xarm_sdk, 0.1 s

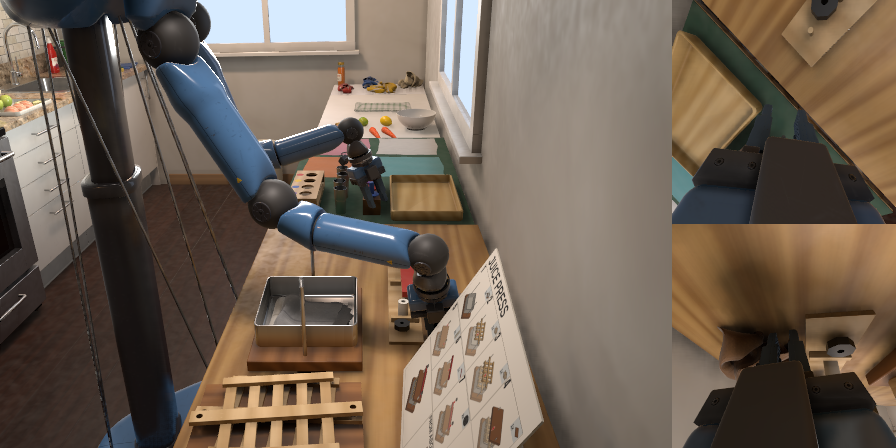R 566 -416 19, 20 31 -93, -97 19 -15, 16. L 567 192 72, 34 -6 -94, -89 -35 -30, 34. Base. Camera 232 -1426 709, 12 91 -40, 99 -14 -3
right.set_servo_cartesian([566.2, -415.9, 18.6, -170.9, 19.8, -98.1])
right.set_gripper_position(147)
left.set_servo_cartesian([567.2, 192.3, 71.6, -162.5, -9.9, -71.6])
left.set_gripper_position(304)
base.move(0.0, 0.0, 0.0)

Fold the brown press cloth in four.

right.set_servo_cartesian([566.4, -415.9, 19.2, -170.8, 19.8, -98.1])
right.set_gripper_position(2)
left.set_servo_cartesian([567.2, 192.3, 71.6, -162.6, -10.0, -71.5])
base.move(0.0, 0.1, 0.0)
